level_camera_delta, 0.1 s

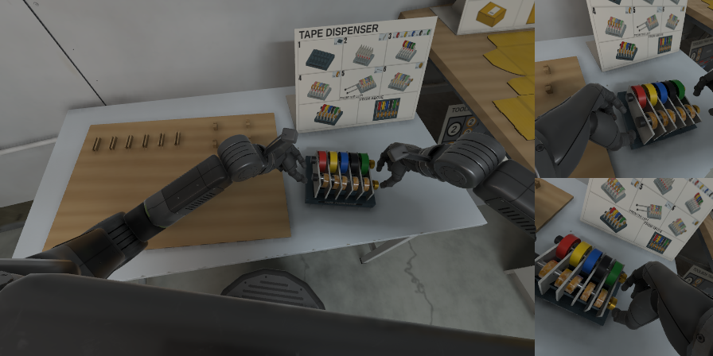R 292 524 310, -15 99 -8, 8 9 99, 21, tips 15 21 124, 15 72 125, 7 43 74, -10 40 66, -21 39 59. L 91 529 327, 65 73 -20, -7 -20 -98, 21, tips 15 -21 124, 15 -72 125, 7 -44 74, -10 -40 66, -21 -39 60. Base. Head 7 58. Camera 622, 0 87 50, 100 1 0

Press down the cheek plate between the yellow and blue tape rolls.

R500500500t500500500i500500500m500500500r500500500l499500499 L500500500500500500501t500501501i500500500m500500500r500500500l501500500 B500500500 E499500
